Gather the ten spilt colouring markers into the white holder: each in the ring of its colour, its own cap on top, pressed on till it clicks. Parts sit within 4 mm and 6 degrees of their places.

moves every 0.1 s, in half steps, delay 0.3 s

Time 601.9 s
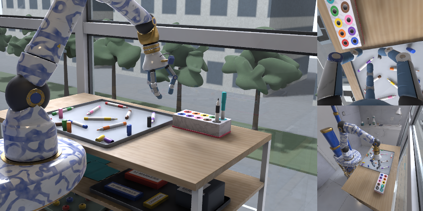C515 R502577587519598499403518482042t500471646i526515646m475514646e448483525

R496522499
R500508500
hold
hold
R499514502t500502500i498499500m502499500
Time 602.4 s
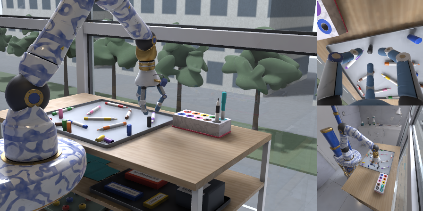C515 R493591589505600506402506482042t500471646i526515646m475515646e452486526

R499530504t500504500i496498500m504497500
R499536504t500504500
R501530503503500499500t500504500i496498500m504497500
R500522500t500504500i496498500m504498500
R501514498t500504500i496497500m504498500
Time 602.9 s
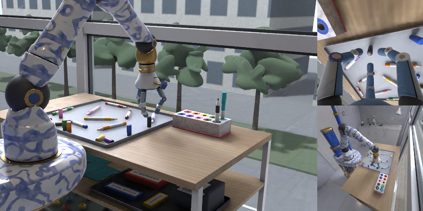C515 R493594590505600506402506482039t500473646i524514646m476514646e454487528

R500508500t500504500i496497500m504498500
Rt500504500i496497500m504498500
Rt500504500i496498500m504498500
Rt500504500i496498500m504498500
Rt500504500i496498500m504497500
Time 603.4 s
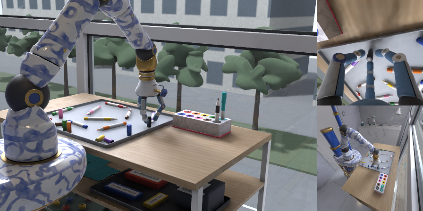C515 R493599590505600507402506483026t500479646i519511647m482511646e456489529

Rt500504500i496498500m504497500
Rt500504500i496498500m504497500
Rt500504500i495497500m504497500
Rt500502499i496498498m504498498
Rt500506497i492495495m508496495
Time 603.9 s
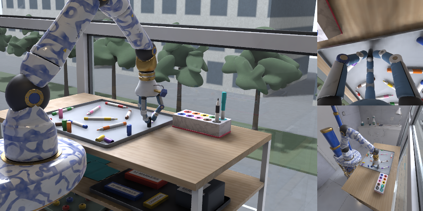C515 R493599590505600507402506482014t500485646i513508647m487507647e456489529

Rt500509495i488493492m513493492
hold
R500498500m511494493
R501486498
R504472498
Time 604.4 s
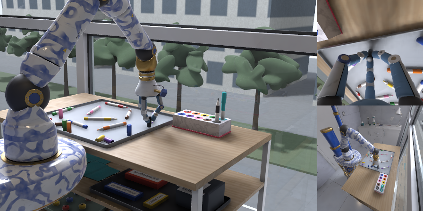C515 R493599590505600507402506482010t500486646i511506646m489506646e456489529

R512448496
R524428492
R549410484
R572402478
R592408472
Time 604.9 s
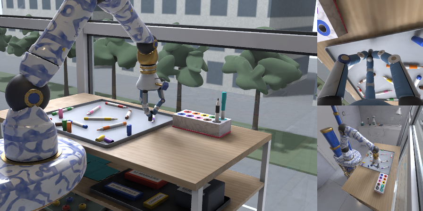C515 R495591590505600507402506482010t500486646i511506646m489506646e454487527

R606416467
R617428464
R622440463
R627454464
R625470463499500502500
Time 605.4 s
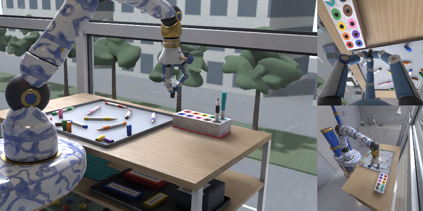C515 R517568583505600508402506482010t500486646i511506646m489506646e457486521

R610492467
R587512473
R551524484
R526526493
R508516498t500509495m510493494
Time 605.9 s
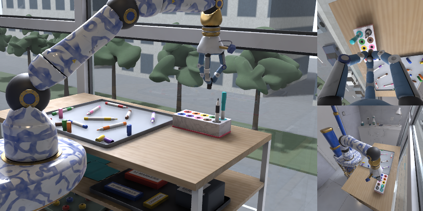C515 R548559573503600507402504482010t500486646i511506646m489506646e476502524

R503506499
hold
hold
R500506500499500497500
R503514499498500496500
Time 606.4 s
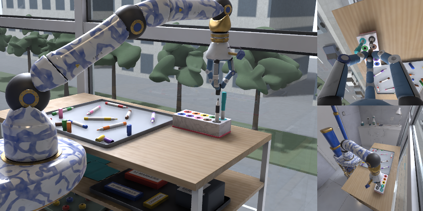C515 R553564571504600507402505482010t500486646i511506646m489506646e481510525

R503518499
R500522500
R501524498
R501526498
R500526500
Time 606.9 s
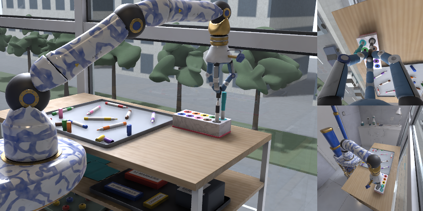C515 R553567571505600506402506482010t500486646i511506646m489506646e480509525

R500520500
R500514500
R500510500
hold
R500506500
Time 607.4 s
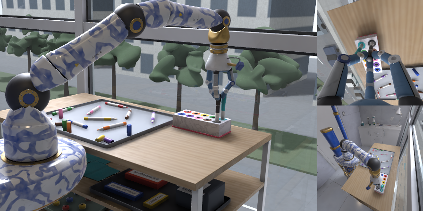C515 R553573571505600506402506482010t500486646i511506646m489506646e480509524

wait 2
R500504500t500504498i495496497m505497497
R500502500t500501500i499500500m501500500
R500498500t500499500i501500500m499500500
R500494500t500498500i501501500m499501500
R500484500t500498500i502501500m498501500
R493470503500502500500t500498500i502501500m498501500
R473458511499514502500t500492500i508505500m492505500
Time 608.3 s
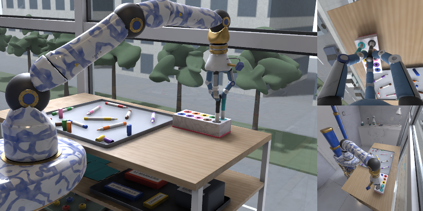C515 R553573571505600506402506482013t500485646i513507647m488506646e480508524

R450452522501530503500
R430462530502556504500
R420476534503580507500
R415488538503592507500m498501500
R415494538503596507500
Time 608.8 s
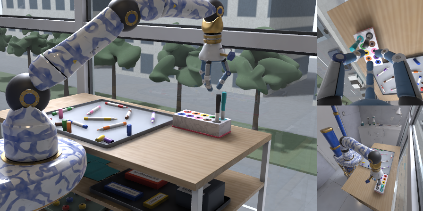C515 R546564575505600506400505498029t500477646i519511646m481511646e477504525

R411498537503596507500
R410502539503596507500t500499500
R409506541503594507500
R409506541501592506500
R407508539501592506500
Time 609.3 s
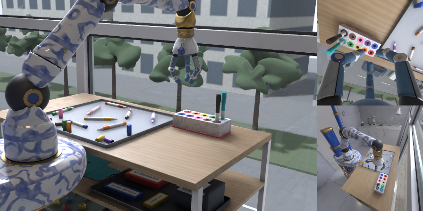C515 R523562585504600504432500574033t500476646i521512646m478512646e461492528

R406512541502592504500
R404514544502590504500
R401514545502588504500
R399518544501588506500
R397518544502588504500
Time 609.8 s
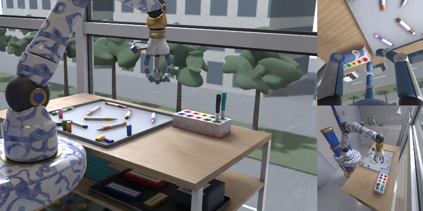C515 R498564596503600502511497599033t500475646i521512646m478512646e447485532

R395520546502586504500
R394522548502584504500
R394526548502580504500
R390528550501580503500
R389528549501578503500
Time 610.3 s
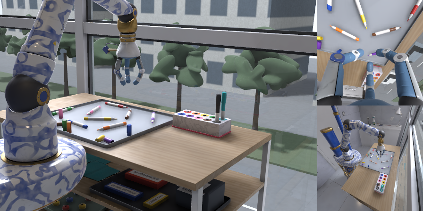C515 R471569608502600501579497562033t500475646i521512646m478512646e435484536

R386532550501576503500
R383536550501572503500
R384542553501568503500e441532543
R384548553502562501500
R385554551502552501500
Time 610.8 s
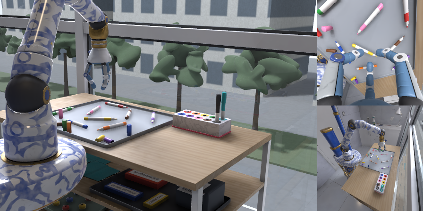C515 R442577622501600500600499495033t500475646i521512646m478512646e423487545

R402556543502536501500
R425558534502520501500
R452546521
R477534509
R495518504
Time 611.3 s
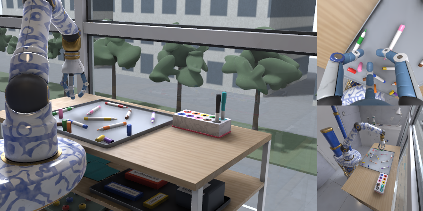C515 R413591635501600499588499452033t500475646i521512646m478512646e408497557

R500506500
hold
hold
hold
hold
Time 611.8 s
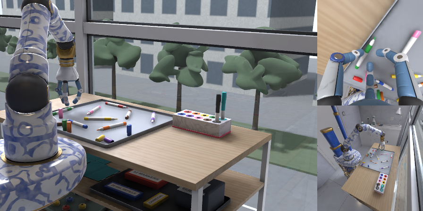C515 R408597637500600500587500450033t500475646i521512646m478512646e405502561

R504508498
R508516496499500502500
R509520494
R508518496
R511512495500498500500
R515506491
R519500489
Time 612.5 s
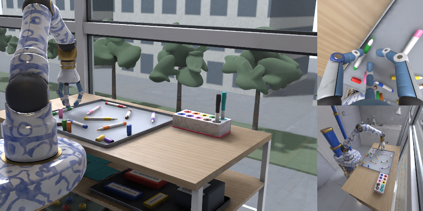C515 R410600636500600500587500450033t500475646i521512646m478512646e406502562

R519498489
R519500489
R518500490
R512494493
R504486498
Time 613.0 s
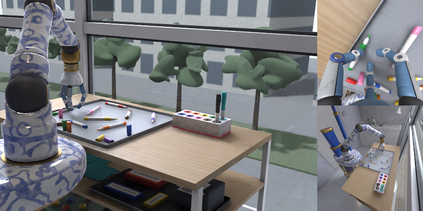C515 R414602634500600500587500451033t500475646i521512646m478512646e408501561

R486482507
R470482516
R475488512
hold
R500498500
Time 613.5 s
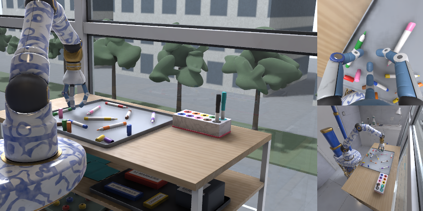C515 R415599633500600500587500451033t500475646i521512646m478512646e408500560

hold
R499500502
R489502505500502500500
R483504508
R487508506
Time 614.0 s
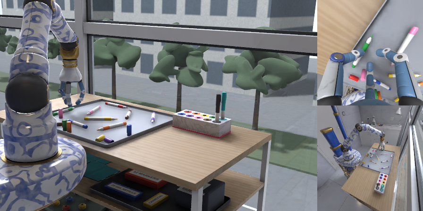C515 R412598635500600500587500451033t500475646i521512646m478512646e407501560

R496514502
R500514500
R500512500
R503510499
R505510496
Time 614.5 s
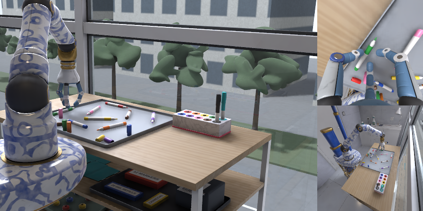C515 R409600636500600500587500450033t500475646i521512646m478512646e406502562

R505510496
R504512498
R503514499
R503512499
R501508498
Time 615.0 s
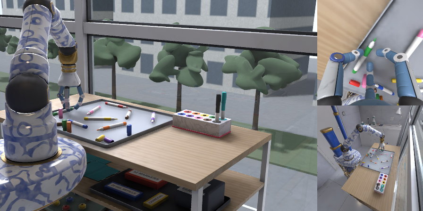C515 R410603635500600500587500450033t500475646i521512646m478512646e406503562

hold
Rm500501500
Rt500503499i495498499m505498499
Rt500508497i490494496m510495496
Rt500514494i482489491m518490491
R500502500t500520491i476486485m524486485
